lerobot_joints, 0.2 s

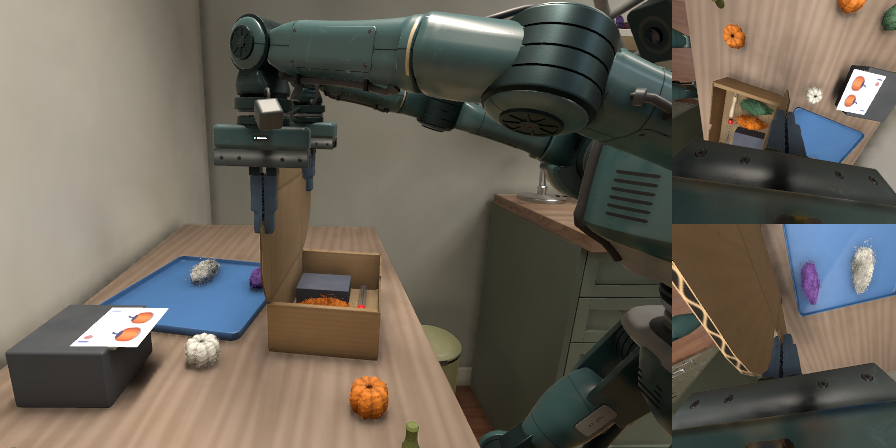R joints 106 12 -96 42 -79 101 -55, 611 -148 206, 1 -4 -100, 100 -8 1, 1. L joints 110 11 -108 42 -68 96 -56, 613 150 204, 1 3 -100, 99 10 1, 1. Torso joints 361. Base. Camera 476 635 337, 9 -96 -26, -99 -10 2
{"right_j1.pos": 106.1, "right_j2.pos": 11.8, "right_j3.pos": -96.4, "right_j4.pos": 42.2, "right_j5.pos": -79.2, "right_j6.pos": 100.5, "right_j7.pos": -54.9, "right_grip.pos": 1, "left_j1.pos": 109.9, "left_j2.pos": 11.4, "left_j3.pos": -107.9, "left_j4.pos": 41.9, "left_j5.pos": -68.4, "left_j6.pos": 95.9, "left_j7.pos": -55.8, "left_grip.pos": 1, "t1.pos": 361.1, "forward.pos": 0.0, "left.pos": 0.0, "turn_left.pos": 0.0}

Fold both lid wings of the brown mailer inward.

{"right_j1.pos": 106.5, "right_j2.pos": 12.9, "right_j3.pos": -96.5, "right_j4.pos": 45.0, "right_j5.pos": -78.5, "right_j6.pos": 100.7, "right_j7.pos": -42.8, "right_grip.pos": 0, "left_j1.pos": 111.1, "left_j2.pos": 12.4, "left_j3.pos": -109.6, "left_j4.pos": 44.9, "left_j5.pos": -66.3, "left_j6.pos": 95.1, "left_j7.pos": -44.0, "left_grip.pos": 0, "t1.pos": 360.6, "forward.pos": 0.0, "left.pos": 0.0, "turn_left.pos": 0.0}
